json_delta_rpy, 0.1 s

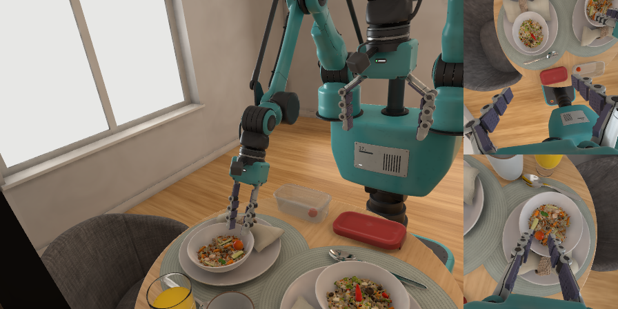R 693 -134 849, 44 -2 -90, 5 -100 5, 32. L 567 147 1082, 0 0 -100, 0 -100 0, 116. Camera 1150 330 1328, -65 -64 -41, -65 75 -14

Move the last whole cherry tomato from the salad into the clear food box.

{"right": {"position": {"x": 2.0, "y": 0.1, "z": -7.7}, "rotation": {"roll": 0.0, "pitch": 0.0, "yaw": -0.5}}}
